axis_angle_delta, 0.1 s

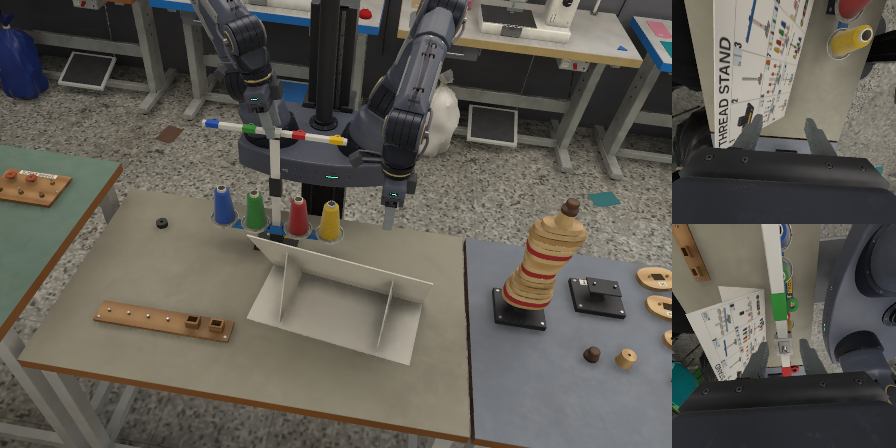R 325 -74 400, 0 24 -97, -100 -1 0, 44. L 477 223 318, 0 0 -100, -100 0 0, 60. Base. Camera 1329 175 1099, -71 -6 -70, -14 99 6

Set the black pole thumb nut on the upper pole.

right position: -0.1 -0.8 2.4; rotation: -0.01 0.12 0.99 0.5; gripper: 5.6
left position: 0.0 0.0 0.0; rotation: -0.29 0.96 0.02 0.1
base: 0.0 0.0 0.0
